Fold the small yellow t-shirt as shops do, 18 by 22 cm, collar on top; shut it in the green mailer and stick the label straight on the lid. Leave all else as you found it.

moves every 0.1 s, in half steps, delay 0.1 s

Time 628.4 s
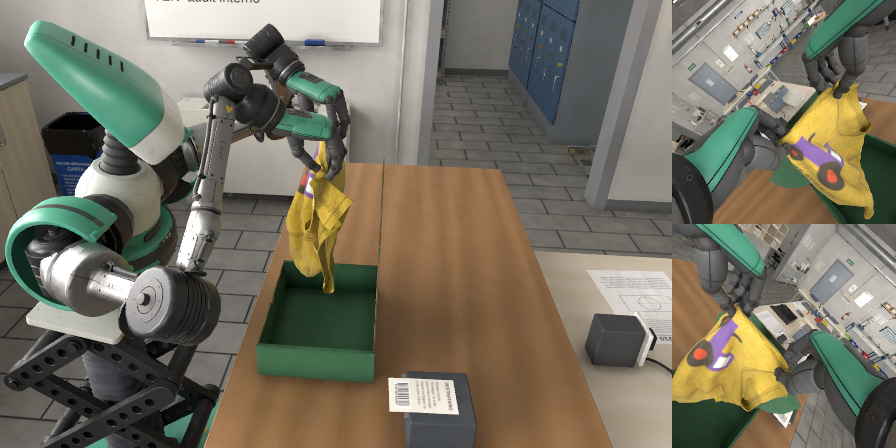C529 R495596469523597510592475531000t519544622i521561626m504558626r488552621l472554609e447615396 L496597500521597485415526546000t515452620i523441626m503443625r488450621l472448609e464611584

hold
hold
hold
hold
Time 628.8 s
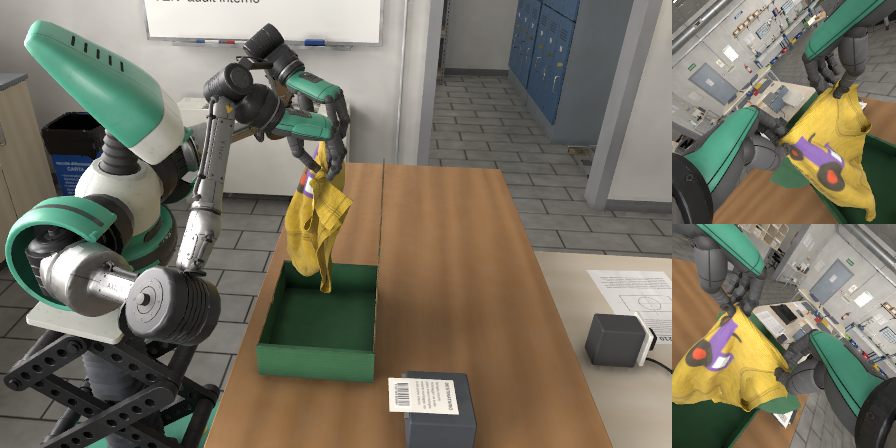C529 R495596469523597510592475531000t519544622i521561626m504558626r488552621l472554609e447615396 L496596500521597485415526546000t515452620i523441626m503443625r488450621l472448609e464611584

hold
hold
hold
hold
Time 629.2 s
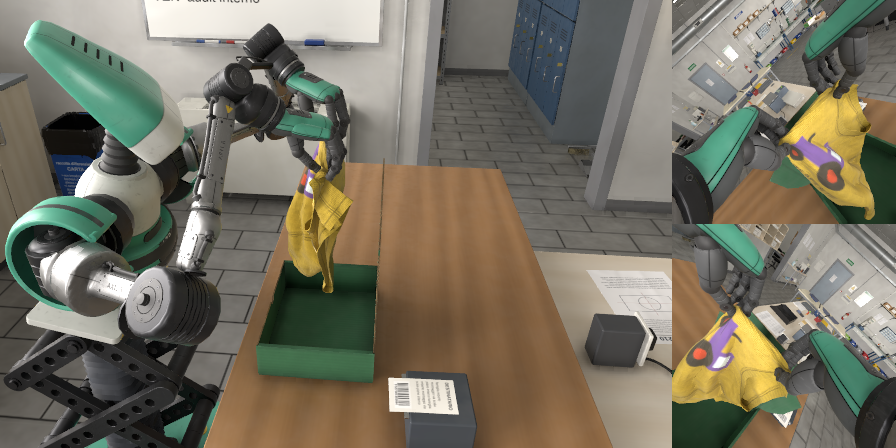C529 R495596469523597510592475531000t519544622i521561626m504558626r488552621l472554609e447615396 L496596500521597485415526546000t515452620i523441626m503443625r488450621l472448609e464611584

hold
B500502500
B500506500
R498498501 B500513500
B500521500
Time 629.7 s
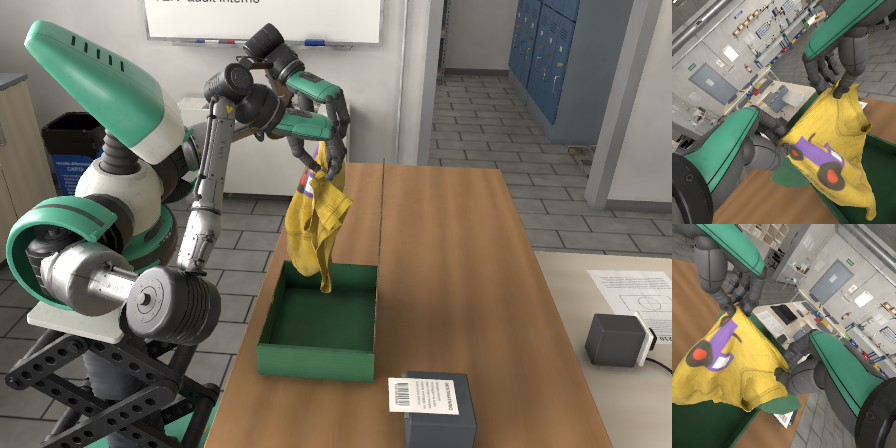C529 R495596470523597511592475531000t519544622i521561626m504558626r488552621l472554609e447615397 L496596501522597485415526546000t515452620i523441626m503443625r488450621l472448609e464611585

B500529501
B500536501
B500542501
B499548501
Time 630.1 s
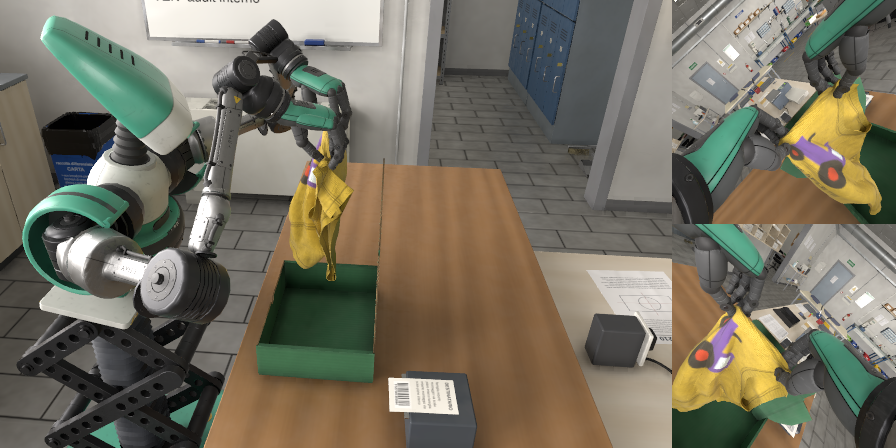C529 R496596483523597511592475531000t519544622i521561626m504558626r488552621l472554609e448615408 L498596514522597485415526546000t515452620i523441626m503443625r488450621l472448609e465611596

B499553501
B500557501
B500561501
B500564502
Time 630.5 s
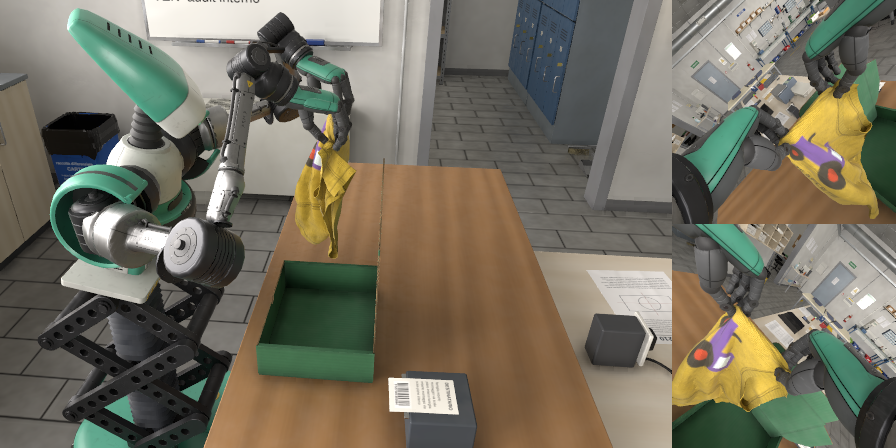C529 R498596505523597511592475531000t519544622i521561626m504558626r488552621l472554609e450615429 L500596537522597485415526546000t515452620i523441626m503443625r488450621l472448609e467611617

R501500502 B499567502
B499568502
B499569501
B500568501
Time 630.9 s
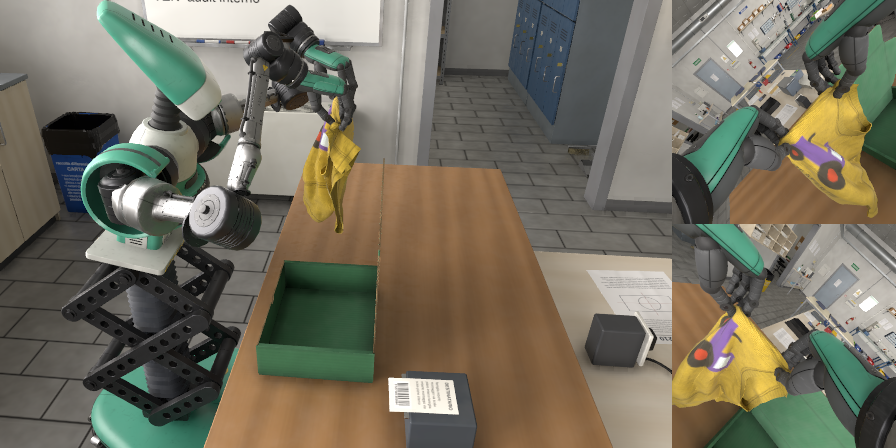C529 R501596534523597511591475532000t519544622i521561626m504558626r488552621l472554609e453615457 L502596565522597485415526545000t515452620i523441626m503443625r488450621l472448609e469611645

B500567501
B500565502
B500563502
B500559501
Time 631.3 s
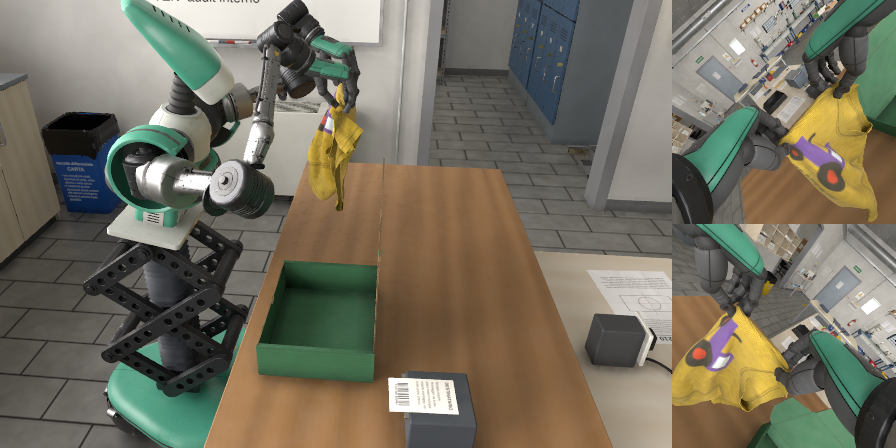C529 R503596562523597511591475532000t519544622i521561626m504558626r488552621l472554609e456615485 L505597593522597485415526545000t515452620i523441626m503443625r488450621l472448609e471611673

B499555501
B499550501
B500544501
B500538501
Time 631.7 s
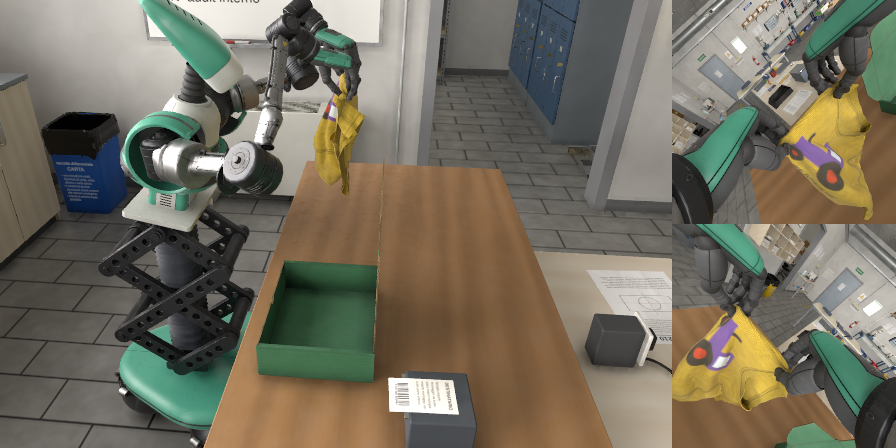C529 R505596585523597511591475532000t519544622i521561626m504558626r488552621l472554609e458615508 L506596616522596485414526545000t515452620i523441626m503443625r488450621l472448609e472611696

B500531501
B500525501
B500517500
B500510500
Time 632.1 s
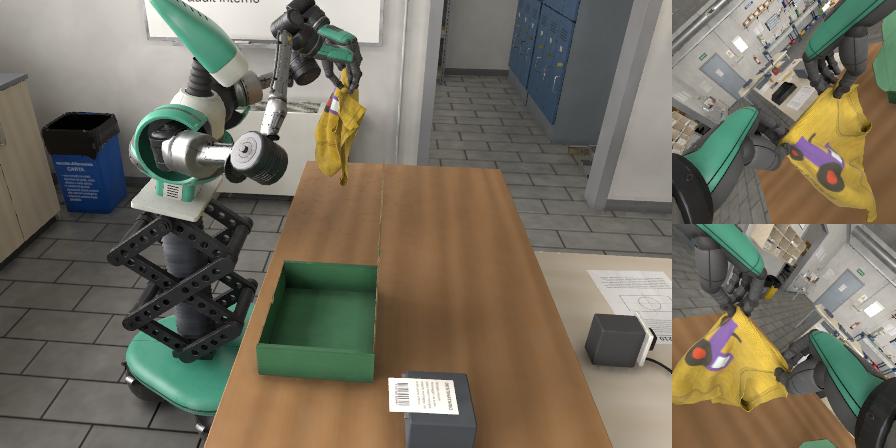C529 R506596597523597511591475533000t519544622i521561626m504558626r488552621l472554609e460615522 L508596628522596485414526544000t515452620i523441626m503443625r488450621l472448609e473611710

hold
hold
hold
hold
